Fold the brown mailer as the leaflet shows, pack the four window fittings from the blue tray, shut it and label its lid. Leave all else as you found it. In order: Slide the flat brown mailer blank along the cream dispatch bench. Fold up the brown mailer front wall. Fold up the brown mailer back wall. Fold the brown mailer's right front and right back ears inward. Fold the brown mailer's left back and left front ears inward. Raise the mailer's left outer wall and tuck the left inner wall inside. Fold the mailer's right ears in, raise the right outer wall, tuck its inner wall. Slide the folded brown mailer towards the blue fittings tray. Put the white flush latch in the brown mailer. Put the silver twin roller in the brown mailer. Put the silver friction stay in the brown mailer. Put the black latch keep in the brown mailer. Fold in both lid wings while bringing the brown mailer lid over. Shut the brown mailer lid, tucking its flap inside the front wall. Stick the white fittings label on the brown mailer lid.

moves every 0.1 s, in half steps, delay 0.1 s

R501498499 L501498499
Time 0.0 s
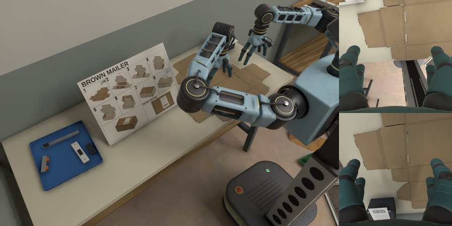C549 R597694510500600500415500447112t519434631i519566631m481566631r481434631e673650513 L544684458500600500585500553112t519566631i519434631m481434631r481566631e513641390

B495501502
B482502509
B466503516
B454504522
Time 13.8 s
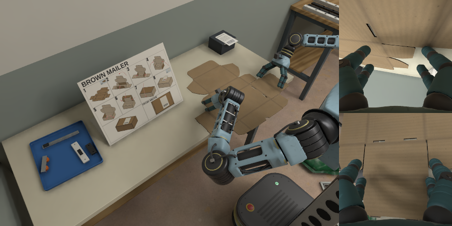C549 R623722494455576453440513579110t519437631i519563631m481564631r481436631e716667487 L547721458482576562413518453082t519550631i519452631m481452631r481548631e534689351

R500500497
Rm500497502
Lt502497501
Rm500496502
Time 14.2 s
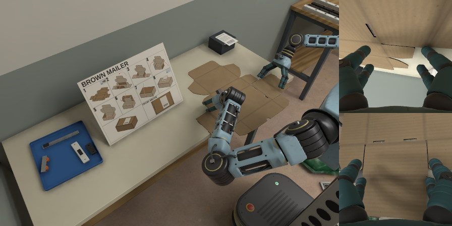C549 R624722494455576453440513579110t519437631i519563631m481564631r481436631e716667487 L547721458482576562413518454082t519550631i519452631m481452631r481548631e534689351

Re499524496 Lt502496501
Re499542490
Re495560486
R500500497m500496501e492564483
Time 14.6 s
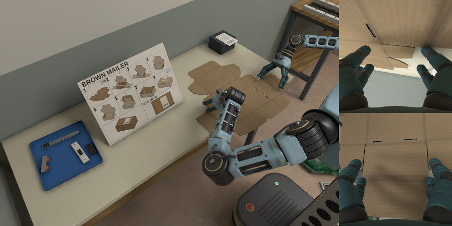C549 R623721494455576453440513579110t519437631i519563631m481564631r481436631e716672486 L547721458482576562413517454082t519550631i519452631m481452631r481548631e534689351

Rm500496501e489568480
Re484572477 Lt502496500
Re480576472
Re471580469 Lt502496500
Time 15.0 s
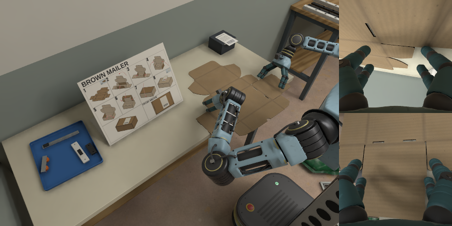C549 R623721494455576453440514579110t519437631i519563631m481562632r481436631e715683482 L547721458482576562413518453081t519549631i519452631m481452631r481548631e534689351

Re464584465
R504492496m500499500e473564471 L508496503t501496500
R509474492500500503500e492530483 L517482512499498496500
R526466473498500513500m500500499 L534474525492498494500
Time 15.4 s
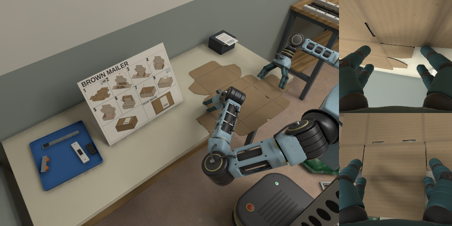C549 R624720493455575452440514579110t519437631i519563631m481561632r481436631e711694477 L548721458483577562413518453079t520546631i519452631m481452631r481548631e534690352

R554476444498498527500m500502499 L555476533479496492500t500500501
R581492417496496537500m500503499 L576488538466496490500t499502500
R593502400496494542500e635482396 L588496539459494489500t499503500
R594506393494494544500e618494374 L592502537457494489500
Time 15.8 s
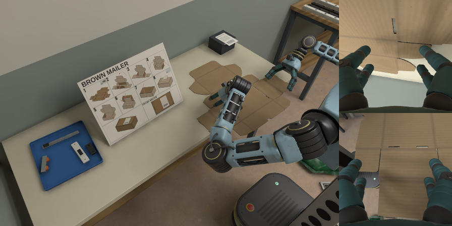C549 R634717483443566451438504578110t519437631i519563631m481563631r481436631e728691467 L558718464485586549416515449079t519547631i519451631m481451631r481548631e537692370

R592510393493494545500 L592504537457494489500
R589514398493494545500 L589504537458496490500
R580522407494494546500 L589504537458496490500
R568530415494494546500 L585508533461496490500
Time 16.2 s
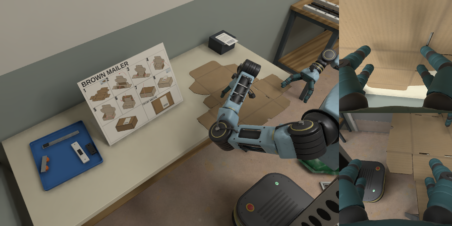C549 R648719466430548447436490576110t519437631i519563631m481563631r481436631e741695441 L573720470490596526418507443081t519548631i519451631m481451631r481548631e546690391

R555536421494494549500 L575518528465496492500
R547538427494494549500 L556528519475498493500
R542540428494494549500 L532536508
R525542424494494546500 L513532499
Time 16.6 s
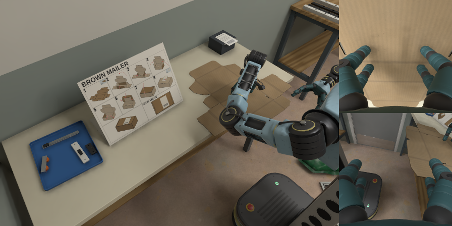C549 R657725454421525444439475575110t519437631i519563631m481563631r481436631e741698421 L584724474494599509419500441081t519548631i519451631m481451631r481548631e556688402

R499546419496494542500
R462546421496496534500 L500510497500500500500
R426546427498496524500
R406536446498498515500
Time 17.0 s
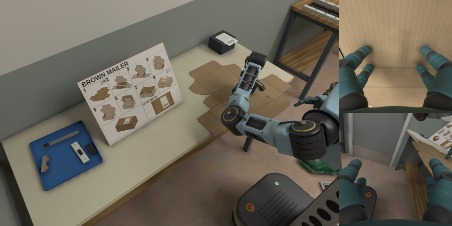C549 R653732442419506442444464575110t519437631i519563631m481563631r481436631e735702412 L584725474494599508419500441081t519549631i519451631m481451631r481548631e557689402

R399524471
R412500494
R436472505
R460444513501500499500
